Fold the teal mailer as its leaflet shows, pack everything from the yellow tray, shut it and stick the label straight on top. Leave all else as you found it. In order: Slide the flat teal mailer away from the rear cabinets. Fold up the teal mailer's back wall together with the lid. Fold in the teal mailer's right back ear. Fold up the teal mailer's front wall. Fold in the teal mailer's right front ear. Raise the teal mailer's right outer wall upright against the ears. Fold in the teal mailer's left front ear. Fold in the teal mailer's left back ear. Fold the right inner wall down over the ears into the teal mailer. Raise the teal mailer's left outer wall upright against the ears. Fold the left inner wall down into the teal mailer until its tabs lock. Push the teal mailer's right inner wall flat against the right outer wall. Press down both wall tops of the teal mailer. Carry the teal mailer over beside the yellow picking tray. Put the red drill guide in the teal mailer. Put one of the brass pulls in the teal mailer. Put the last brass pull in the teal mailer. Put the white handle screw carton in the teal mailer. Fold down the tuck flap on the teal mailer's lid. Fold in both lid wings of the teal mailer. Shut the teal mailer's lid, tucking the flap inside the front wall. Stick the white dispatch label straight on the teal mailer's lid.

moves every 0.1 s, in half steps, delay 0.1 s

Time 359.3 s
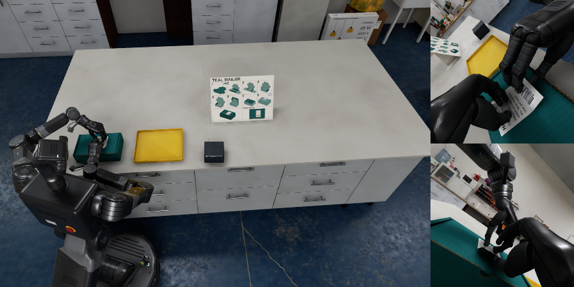C549 R325835534495564576496423564022t515528624i524565625m507565625r490540566l478539560e404841460 L324839551500600500400500509016t517467624i524436625m506437625r490460566l478461559e243801507

Lt493508500
hold
Lt493509500
R503500499 Lt494507501
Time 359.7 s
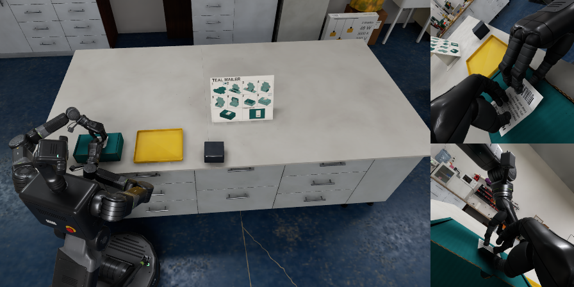C549 R325835535495564576496423564022t515528624i524565625m507565625r490540566l478539560e403841461 L324839551500600500400500509018t514469624i524436625m506437625r490460566l478461559e243801507

R502500492 L497514503t499501501i500501500
R505500485 Lt502493499i500503499m500503499r500500498l501500499
R504498480 Lt503487497i499507498m500506498r500500497l501500497
R503498484 Lt503487497m500506498
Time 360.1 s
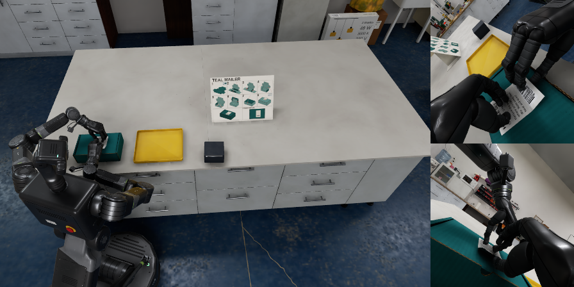C549 R325835533495564576496423564022t515528624i524565625m507565625r490540566l478539560e404842460 L323839552500600500400500508015t514468623i524438625m506439624r490460565l479461559e243801507

R503498490 Lt501503501i500497501m500497501r500500502l500500501
Lt500508503r500500502l500500502
Lt500511503i501493502m500494502r500500502
Lt500511503i501493502m500495502l500500501
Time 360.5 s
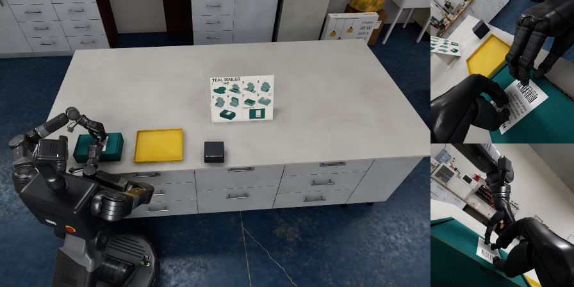C549 R325835531495564576496423564022t515528624i524565625m507565625r490540566l478539560e404842459 L324839552500600500400500509009t515463623i523440624m506439624r490460565l479461559e243801507

Lt500512503
Lt500512503i501495502m501496502
Lt500513503
R499498497 Li501496501
Lt499512502
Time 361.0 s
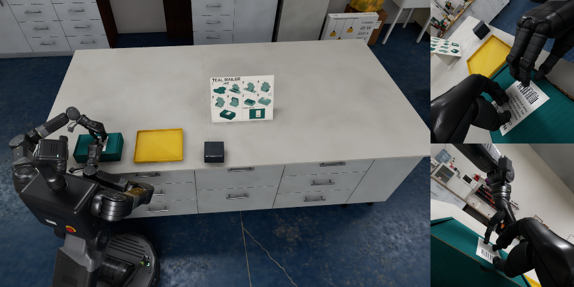C549 R326835531495564576496423564022t515528624i524565625m507565625r490540566l478539560e404842459 L324839552501600500400501509016t515467624i524436626m507436625r490460566l478461559e243801507

Lt499512501m500498501
Li500499500
hold
R503498499 Li501500500
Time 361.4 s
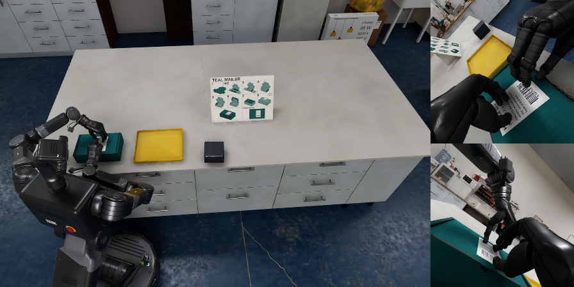C549 R325835531495564576496423564022t515528624i524565625m507565625r490540566l478539560e404842459 L324839552501600500400501509022t515472624i524434626m507436626r490460566l478461559e243801507

R504490489 Lt500507501i500501500
R508480475t500497500i500503500m499503500 L498514499
R541464471t500491500i500509500m499509500 L501500498t500505501
R580454473t500486500i500514500m500514500e571486493 L504484495t500503501i499502499m499499500
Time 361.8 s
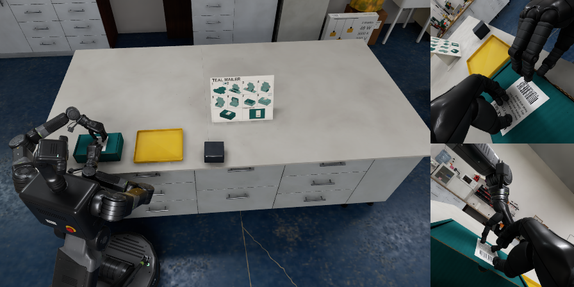C549 R326833528495564576496423564025t515527624i524567625m506567625r490540566l478539560e404843459 L324839552500600500400500509024t514474625i524434626m507436626r490460566l478461559e243801507

R608446477t500484500i500516500m500516500 L507482477500502500500
R610446476 L509490457500504500500t501495500m500501500
R605446474 L505512458t501493499
R594452475 L501526475m500502500
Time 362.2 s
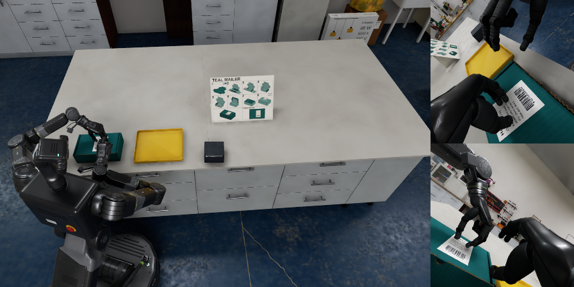C549 R346823523495564576496423564058t515510624i524584625m506584625r490540566l478539560e420839456 L325837547500600500401500510024t515475625i523437625m506435626r490460566l478461559e242800506

R561468486 L500524492t500496499m500501499
R529486494 L499514496
L501500496
L502484494t501497500
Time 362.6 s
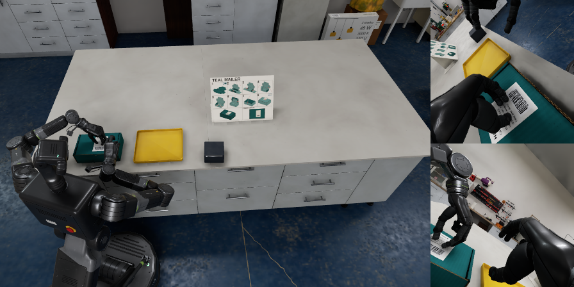C549 R356817520495564576496423564060t515509624i524584625m506584625r490540566l478539560e432835452 L325839545500600500401500510020t514471624i523436625m506437625r490460566l478461559e240801505

L505482472
R501498498 L506488447t501499500
L504510447t500501500
L501526469t500501500
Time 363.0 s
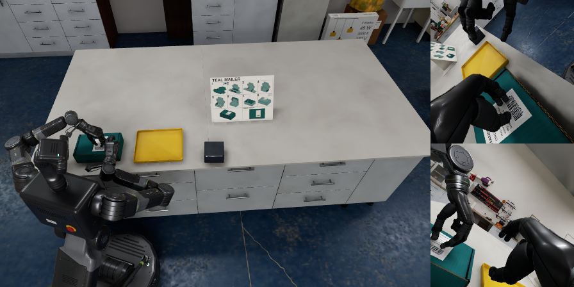C549 R356817521495564576496423564060t515509624i524584625m506584625r490540566l478539560e432835452 L325837539500600500401500511017t515469624i523436625m506436625r490460566l478461559e238800504

L501524490
hold
hold
hold
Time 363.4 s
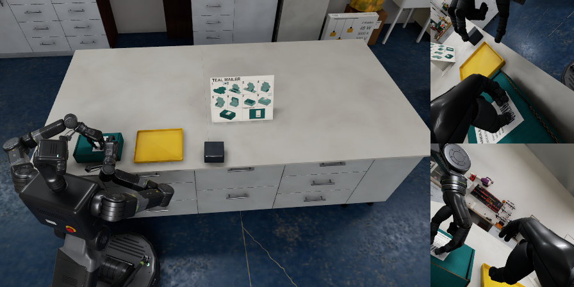C549 R356817520495564576496423564060t515509624i524584625m506584625r490540566l478539560e432835452 L325839536500600500401500510018t514470624i523436625m506437625r490460566l478461559e237801502

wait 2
Lt501500501m500500501
R504500501
Lt502500501
Lt502500500
hold
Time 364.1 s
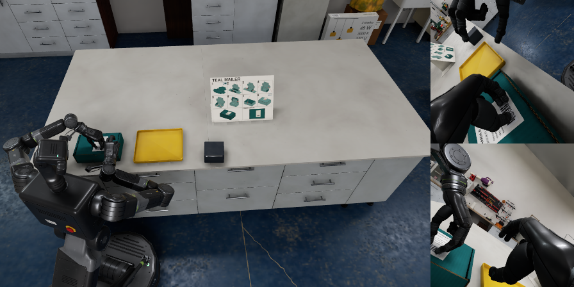C549 R356817521495564576496423564060t515509624i524584625m506584625r490540566l478539560e432835452 L325839537500600500401500510018t514470625i523436625m506437625r490460566l478461559e237801502

hold
R503498499 L501484498e497488501
L495456503t502503500i500497500m500496500
L466436521t501509500i500492500m500490500
L429440539t499514500i500487501m500486500
L407444550t499517500i500484501m500484500
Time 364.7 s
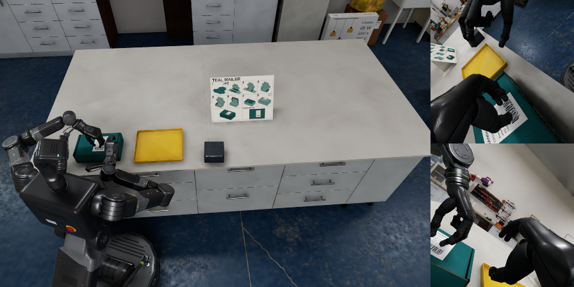C549 R356817521495564576496423564060t515509624i524584625m506584625r490540566l478539560e432835452 L323833538500600500401500511025t516473625i523433625m506433625r490460566l478461559e236798503

L404446554t499513500i500487500m500488500
L405446554
L411450550
L432460537m500499500
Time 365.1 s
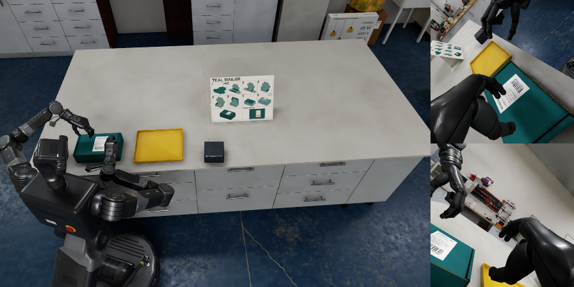C549 R356817521495564576496423564060t515509624i524584625m506584625r490540566l478539560e432835452 L304823549500600500401500510058t515490625i524417625m506417626r490460566l478461559e231794500

L457474522
L480488510e496486499
Le498492499
L501498498
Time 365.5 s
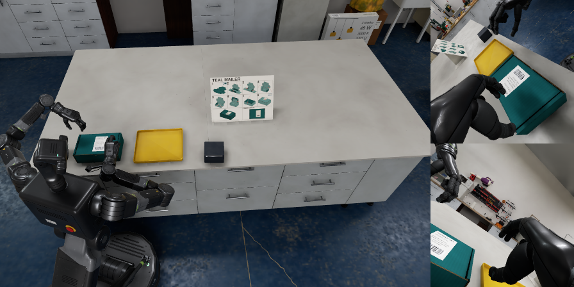C549 R356818521495564576496423564060t515509624i524584625m506584625r490540566l478539560e432835452 L294817554500600500401500511060t515491625i524416625m506416626r490460566l478461559e231791499

hold
hold
hold
hold
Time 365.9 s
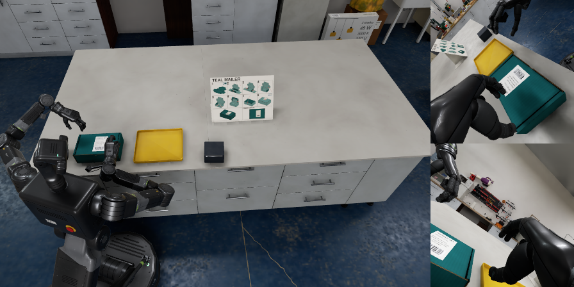C549 R356817521495564576496423564060t515509624i524584625m506584625r490540566l478539560e432835452 L294817555500600500401500510060t515491625i524416625m506416626r490460566l478461559e230791499

hold
hold
hold
hold
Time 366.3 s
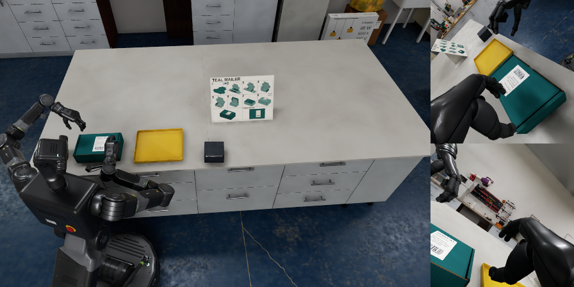C549 R356817521495564576496423564060t515509624i524584625m506584625r490540566l478539560e432835452 L294817555500600500401500510060t515491625i524416625m506416626r490460566l478461559e230791499

hold
hold
hold
hold
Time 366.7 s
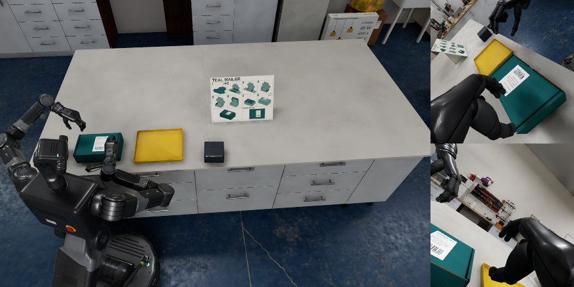C549 R356817521495564576496423564060t515509624i524584625m506584625r490540566l478539560e432835452 L294817555500600500401500510060t515491625i524416625m506416626r490460566l478461559e230791499

done
